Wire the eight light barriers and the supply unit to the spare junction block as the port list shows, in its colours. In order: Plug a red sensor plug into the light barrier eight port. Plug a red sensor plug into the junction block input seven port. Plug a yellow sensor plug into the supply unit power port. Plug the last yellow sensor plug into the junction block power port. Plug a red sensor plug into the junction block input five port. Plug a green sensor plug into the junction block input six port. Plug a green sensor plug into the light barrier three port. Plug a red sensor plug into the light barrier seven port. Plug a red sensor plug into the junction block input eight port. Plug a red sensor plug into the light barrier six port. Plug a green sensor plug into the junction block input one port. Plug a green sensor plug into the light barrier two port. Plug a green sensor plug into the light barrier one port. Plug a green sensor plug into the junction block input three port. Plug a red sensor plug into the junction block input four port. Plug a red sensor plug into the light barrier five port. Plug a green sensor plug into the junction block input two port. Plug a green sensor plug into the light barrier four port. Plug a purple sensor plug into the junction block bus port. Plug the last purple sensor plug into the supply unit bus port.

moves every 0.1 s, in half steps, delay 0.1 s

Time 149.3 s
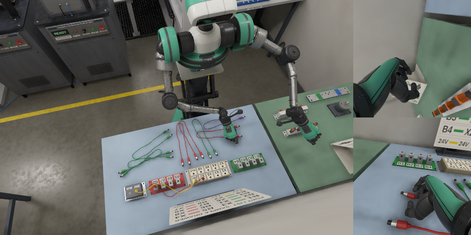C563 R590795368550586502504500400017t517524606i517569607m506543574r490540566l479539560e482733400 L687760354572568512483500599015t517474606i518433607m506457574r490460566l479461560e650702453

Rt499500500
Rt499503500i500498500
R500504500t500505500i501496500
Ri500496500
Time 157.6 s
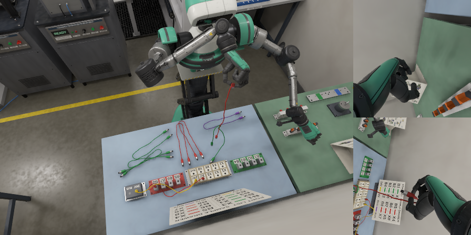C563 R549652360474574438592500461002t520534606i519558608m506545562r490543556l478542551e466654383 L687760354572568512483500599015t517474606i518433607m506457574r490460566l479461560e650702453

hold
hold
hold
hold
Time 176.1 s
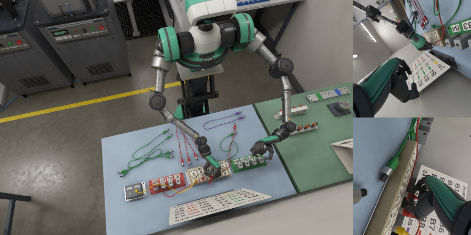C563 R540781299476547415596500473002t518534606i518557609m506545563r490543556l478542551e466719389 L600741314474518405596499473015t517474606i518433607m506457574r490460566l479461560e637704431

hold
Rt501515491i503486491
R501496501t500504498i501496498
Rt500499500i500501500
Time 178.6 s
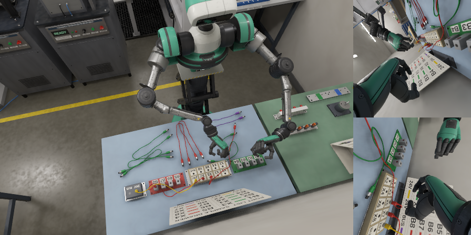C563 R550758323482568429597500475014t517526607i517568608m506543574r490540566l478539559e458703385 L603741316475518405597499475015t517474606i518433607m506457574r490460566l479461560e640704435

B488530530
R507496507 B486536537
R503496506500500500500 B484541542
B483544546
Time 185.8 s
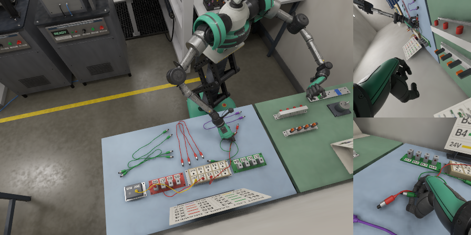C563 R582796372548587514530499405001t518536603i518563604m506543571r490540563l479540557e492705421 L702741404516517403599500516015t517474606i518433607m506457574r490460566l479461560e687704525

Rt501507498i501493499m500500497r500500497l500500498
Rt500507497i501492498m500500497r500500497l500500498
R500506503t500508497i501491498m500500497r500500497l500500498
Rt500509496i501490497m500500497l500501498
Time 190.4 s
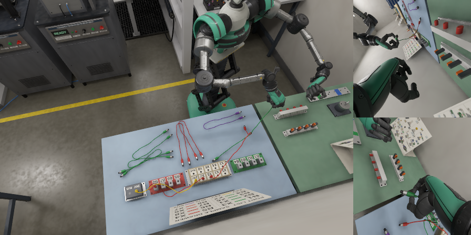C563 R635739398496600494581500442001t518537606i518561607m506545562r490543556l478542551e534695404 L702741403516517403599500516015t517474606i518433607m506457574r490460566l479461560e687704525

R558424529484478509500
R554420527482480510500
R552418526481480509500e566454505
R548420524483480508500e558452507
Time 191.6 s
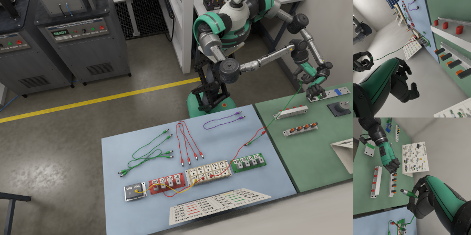C563 R656707406490594469595500468001t518537606i518561607m506545562r490543556l478542551e557679406 L702741403516517403599500516015t517474606i518433607m506457574r490460566l479461560e687704525

hold
hold
R499502501
hold
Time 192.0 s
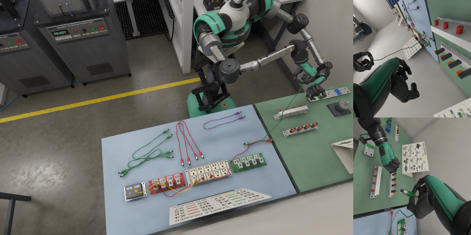C563 R656707406490594469595500468001t518537606i518561607m506545562r490543556l478542551e557679406 L702741404516517403599500516015t517474606i518433607m506457574r490460566l479461560e687704525

hold
hold
hold
hold
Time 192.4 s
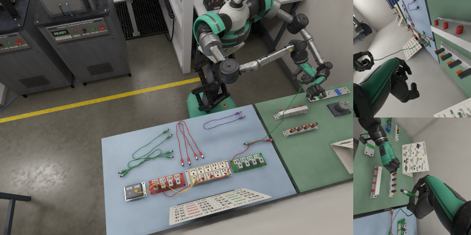C563 R655707406490594469595500468001t518537606i518561607m506545562r490543556l478542551e557679406 L702741403516517403599500516015t517474606i518433607m506457574r490460566l479461560e687704525

hold
hold
hold
hold
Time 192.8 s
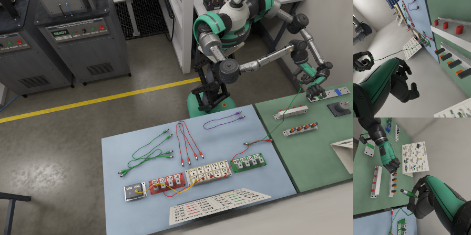C563 R656707406490594469595500468001t518537606i518561607m506545562r490543556l478542551e557679406 L702741403516517403599500516015t517474606i518433607m506457574r490460566l479461560e687704525

hold
hold
hold
hold
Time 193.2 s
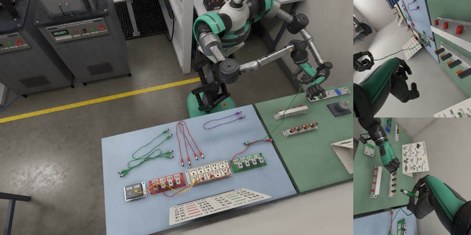C563 R656707406490594469595500468001t518537606i518561607m506545562r490543556l478542551e557679406 L702741404516517403599500516015t517474606i518433607m506457574r490460566l479461560e687704525

hold
hold
hold
hold
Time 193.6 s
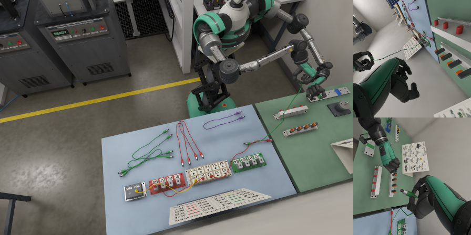C563 R656707406490594469595500468001t518537606i518561607m506545562r490543556l478542551e557679406 L702741404516517403599500516015t517474606i518433607m506457574r490460566l479461560e687704525

hold
hold
hold
hold
hold
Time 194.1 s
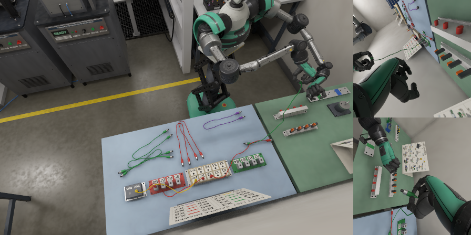C563 R656707406490594469595500468001t518537606i518561607m506545562r490543556l478542551e557679406 L702741403516517403599500516015t517474606i518433607m506457574r490460566l479461560e687704525

hold
hold
hold
hold
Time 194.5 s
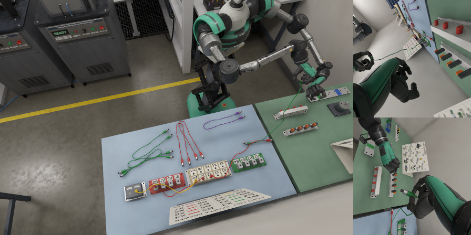C563 R656707406490594469595500468001t518537606i518561607m506545562r490543556l478542551e557679406 L702741404516517403599500516015t517474606i518433607m506457574r490460566l479461560e687704525

hold
hold
hold
hold
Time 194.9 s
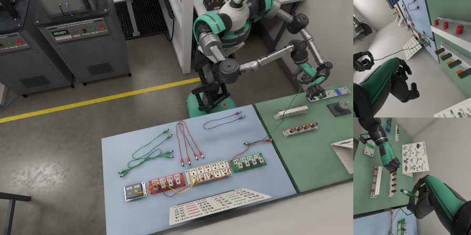C563 R656707406490594469595500468001t518537606i518561607m506545562r490543556l478542551e557679406 L702741404516517403599500516015t517474606i518433607m506457574r490460566l479461560e687704525

hold
hold
R496492493499498501500
R492482485496498501500
R485466471494496503500
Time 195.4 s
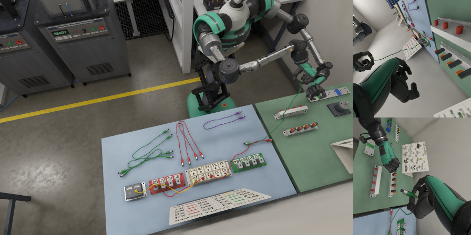C563 R655706405489594467595500469001t518537606i518561607m506545562r490543556l478542551e556679406 L702741404516517403599500516015t517474606i518433607m506457574r490460566l479461560e687704525

R478454461491494502500
R472442447489494502500
R467438439487494504500
R464438436487494504500
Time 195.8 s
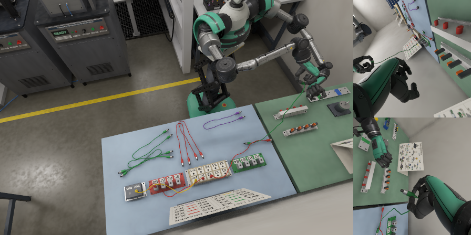C563 R650695394489591460596500473001t518537606i518561607m506545562r490543556l478542551e551674404 L702741404516517403599500516015t517474606i518433607m506457574r490460566l479461560e687704525

R464438436487492504500
R464438436487492504500
R462436437487492504500
R464438438487492504500e470474500
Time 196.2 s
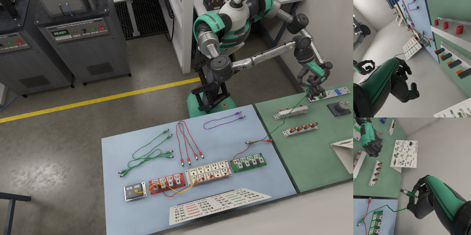C563 R642682380489587452598500478001t518537606i518561607m506545562r490543556l478542551e545670404 L702741403516517403599500516015t517474606i518433607m506457574r490460566l479461560e687704525

R462438437486492502500
R462438437486494502500
R462436440486494502500
R465434443486492502500
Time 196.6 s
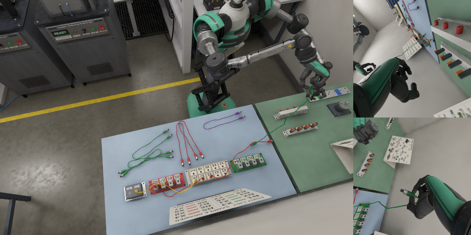C563 R635669367490581443599500483001t518537606i518561607m506545562r490543556l478542551e541666404 L702741403516517403599500516015t517474606i518433607m506457574r490460566l479461560e687704525

R466432444486492502500
R469436450487494501500
R474442459489494502500
R480458472491496502500
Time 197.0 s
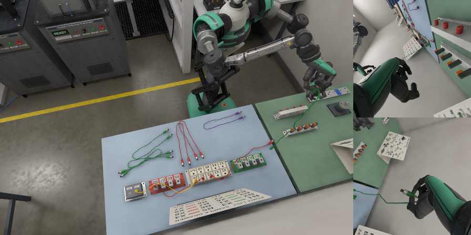C563 R628656356493576436599500488001t518537606i518561607m506545562r490543556l478542551e539662405 L702741403516517403599500516015t517474606i518433607m506457574r490460566l479461560e687704525

R488472484494498500500
R496486493
hold
R500498500
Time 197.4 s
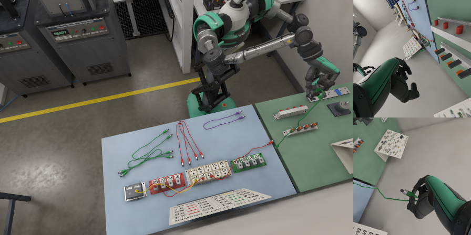C563 R627652354493575434599500489001t518537606i518561607m506545562r490543556l478542551e539661405 L702741404516517403599500516015t517474606i518433607m506457574r490460566l479461560e687704525

R499498501499500501500
hold
hold
R500500500
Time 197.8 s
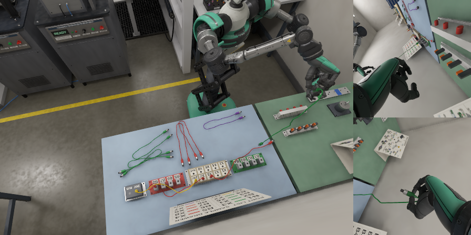C563 R627652354493574433599500489001t518537606i518561607m506545562r490543556l478542551e539661405 L702741403516517403599500516015t517474606i518433607m506457574r490460566l479461560e687704525

hold
hold
Rt502511494i502489494
hold
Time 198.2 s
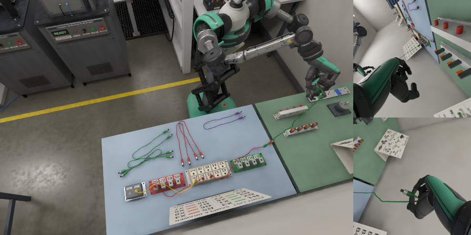C563 R627652354493574433599500489001t518537606i518561607m506545562r490543556l478542551e539661405 L702741403516517403599500516015t517474606i518433607m506457574r490460566l479461560e687704525

hold
hold
hold
hold
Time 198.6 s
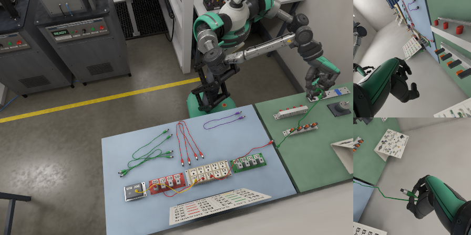C563 R627652354493574433599500489001t519537606i518561607m506545562r490543556l478542551e539661405 L702741403516517403599500516015t517474606i518433607m506457574r490460566l479461560e687704525

hold
hold
hold
hold
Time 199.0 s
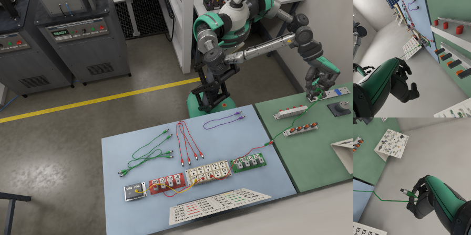C563 R627652354493574433599500489001t519537606i518561607m506545562r490543556l478542551e539661405 L702741403516517403599500516015t517474606i518433607m506457574r490460566l479461560e687704525

hold
hold
hold
hold
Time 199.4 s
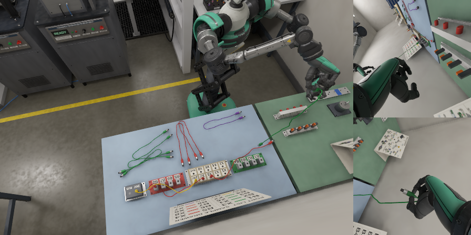C563 R627652354493574433599500489001t519537606i518561607m506545562r490543556l478542551e539661405 L702741403516517403599500516015t517474606i518433607m506457574r490460566l479461560e687704525

hold
hold
hold
hold
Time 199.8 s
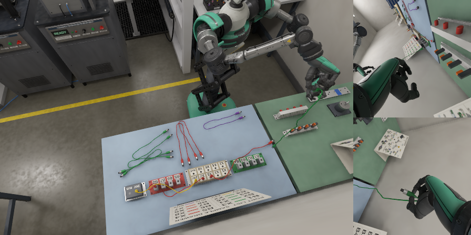C563 R627652354493574433599500489001t519537606i518561607m506545562r490543556l478542551e539661405 L702741403516517403599500516015t517474606i518433607m506457574r490460566l479461560e687704525

hold
hold
hold
hold
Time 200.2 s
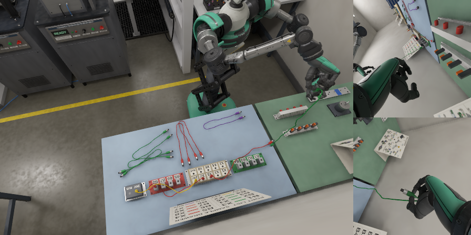C563 R627652354493574433599500489001t519537606i518561607m506545562r490543556l478542551e539661405 L702741403516517403599500516015t517474606i518433607m506457574r490460566l479461560e687704525

hold
hold
hold
hold
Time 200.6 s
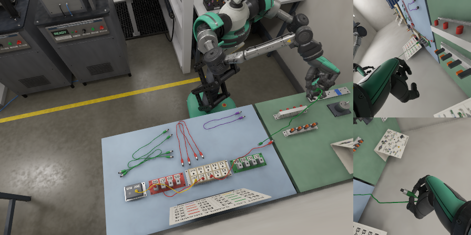C563 R627652354493574433599500489001t519537606i518561607m506545562r490543556l478542551e539661405 L702741403516517403599500516015t517474606i518433607m506457574r490460566l479461560e687704525

hold
hold
hold
hold
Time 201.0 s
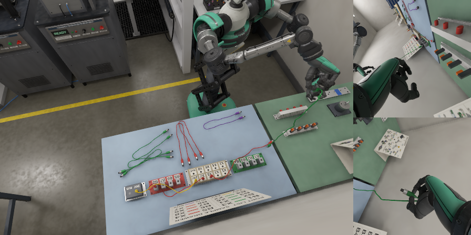C563 R627652354493574433599500489001t519537606i518561607m506545562r490543556l478542551e539661405 L702741403516517403599500516015t517474606i518433607m506457574r490460566l479461560e687704525

hold
hold
hold
hold
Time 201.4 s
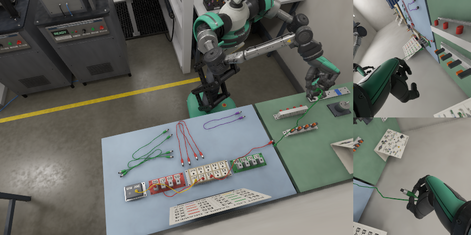C563 R627652354493574433599500489001t519537606i518561607m506545562r490543556l478542551e539661405 L702741403516517403599500516015t517474606i518433607m506457574r490460566l479461560e687704525

hold
hold
hold
hold
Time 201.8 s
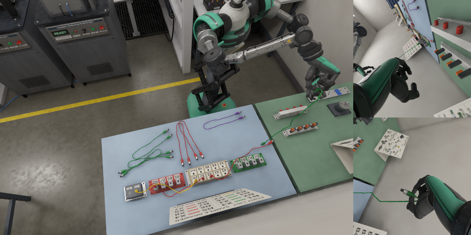C563 R627652354493574433599500489001t519537606i518561607m506545562r490543556l478542551e539661405 L702741403516517403599500516015t517474606i518433607m506457574r490460566l479461560e687704525

hold
hold
hold
hold
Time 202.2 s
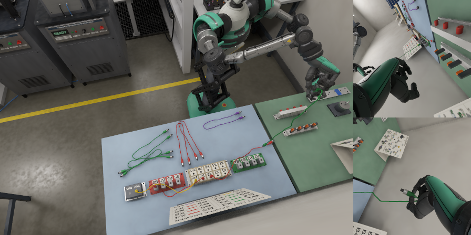C563 R627652354493574433599500489001t519537606i518561607m506545562r490543556l478542551e539661405 L702741403516517403599500516015t517474606i518433607m506457574r490460566l479461560e687704525

hold
hold
hold
hold
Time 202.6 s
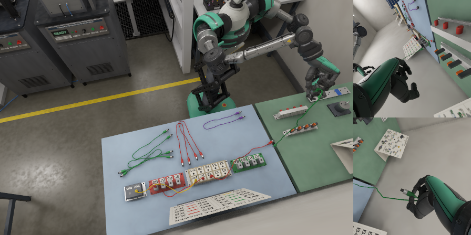C563 R627652354493574433599500489001t519537606i518561607m506545562r490543556l478542551e539661405 L702741403516517403599500516015t517474606i518433607m506457574r490460566l479461560e687704525

hold
hold
hold
hold
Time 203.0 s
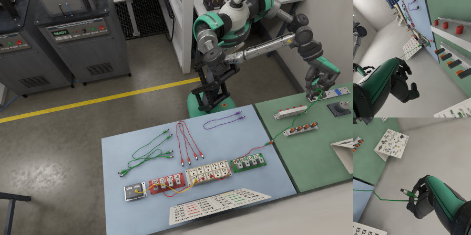C563 R627652354493574433599500489001t519537606i518561607m506545562r490543556l478542551e539661405 L702741403516517403599500516015t517474606i518433607m506457574r490460566l479461560e687704525

hold
hold
hold
hold
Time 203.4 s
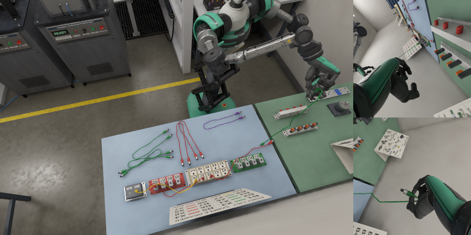C563 R627652354493574433599500489001t519537606i518561607m506545562r490543556l478542551e539661405 L702741403516517403599500516015t517474606i518433607m506457574r490460566l479461560e687704525

hold
hold
hold
hold
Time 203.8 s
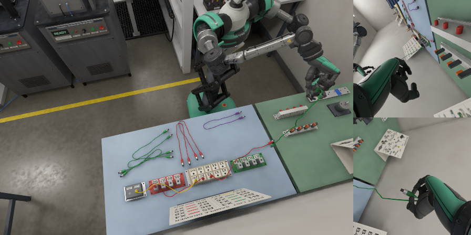C563 R627652354493574433599500489001t519537606i518561607m506545562r490543556l478542551e539661405 L702741403516517403599500516015t517474606i518433607m506457574r490460566l479461560e687704525

hold
hold
hold
hold
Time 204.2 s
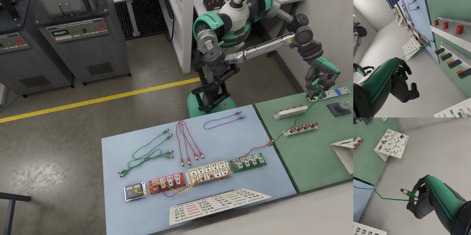C563 R627652354493574433599500489001t519537606i518561607m506545562r490543556l478542551e539661405 L702741403516517403599500516015t517474606i518433607m506457574r490460566l479461560e687704525

hold
hold
hold
hold
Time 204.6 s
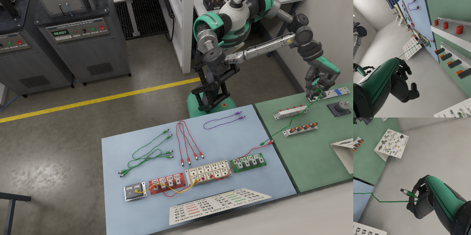C563 R627652354493574433599500489001t519537606i518561607m506545562r490543556l478542551e539661405 L702741403516517403599500516015t517474606i518433607m506457574r490460566l479461560e687704525

hold
hold
hold
hold
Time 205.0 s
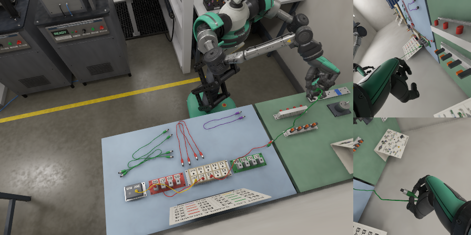C563 R627652354493574433599500489001t519537606i518561607m506545562r490543556l478542551e539661405 L702741403516517403599500516015t517474606i518433607m506457574r490460566l479461560e687704525

hold
hold
hold
hold
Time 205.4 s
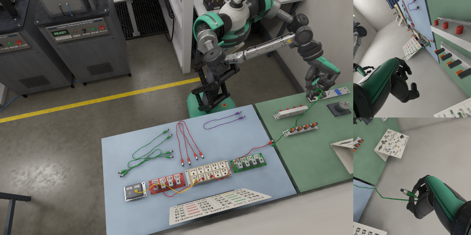C563 R627652354493574433599500489001t519537606i518561607m506545562r490543556l478542551e539661405 L702741403516517403599500516015t517474606i518433607m506457574r490460566l479461560e687704525

hold
hold
hold
hold
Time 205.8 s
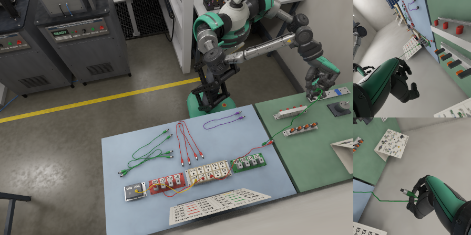C563 R627652354493574433599500489001t519537606i518561607m506545562r490543556l478542551e539661405 L702741403516517403599500516015t517474606i518433607m506457574r490460566l479461560e687704525

hold
hold
hold
hold
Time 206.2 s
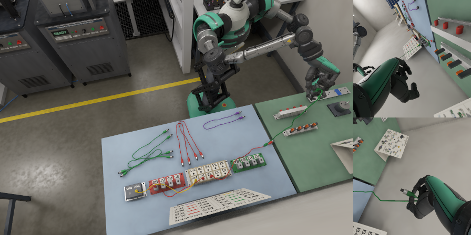C563 R627652354493574433599500489001t519537606i518561607m506545562r490543556l478542551e539661405 L702741403516517403599500516015t517474606i518433607m506457574r490460566l479461560e687704525

Rt500511494
hold
hold
hold
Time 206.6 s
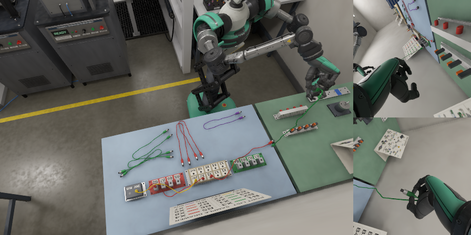C563 R627652354493574433599500489001t518537606i518561607m506545562r490543556l478542551e539661405 L702741403516517403599500516015t517474606i518433607m506457574r490460566l479461560e687704525

hold
hold
hold
hold
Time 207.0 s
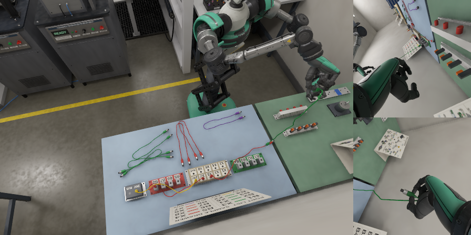C563 R627652354493574433599500489001t518537606i518561607m506545562r490543556l478542551e539661405 L702741403516517403599500516015t517474606i518433607m506457574r490460566l479461560e687704525

hold
hold
hold
hold
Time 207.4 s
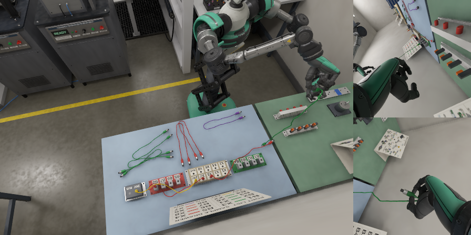C563 R627652354493574433599500489001t518537606i518561607m506545562r490543556l478542551e539661405 L702741403516517403599500516015t517474606i518433607m506457574r490460566l479461560e687704525

hold
hold
hold
hold
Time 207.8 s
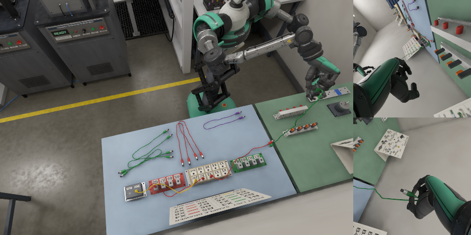C563 R627652354493574433599500489001t518537606i518561607m506545562r490543556l478542551e539661405 L702741403516517403599500516015t517474606i518433607m506457574r490460566l479461560e687704525

hold
hold
hold
hold
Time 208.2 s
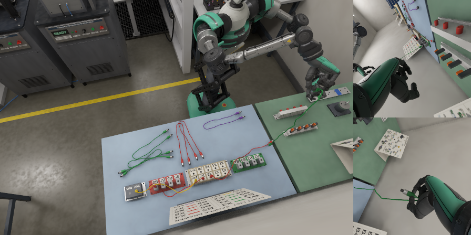C563 R627652354493574433599500489001t518537606i518561607m506545562r490543556l478542551e539661405 L702741403516517403599500516015t517474606i518433607m506457574r490460566l479461560e687704525

hold
hold
hold
B499499500
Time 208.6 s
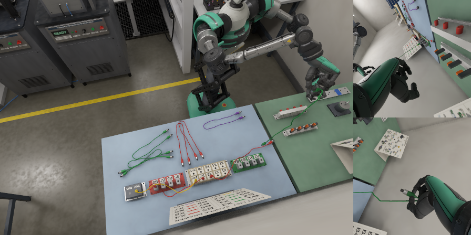C563 R627652354493574433599500489001t518537606i518561607m506545562r490543556l478542551e539661405 L702741403516517403599500516015t517474606i518433607m506457574r490460566l479461560e687704525

B497495500
B494487501
B490479501
B486471501
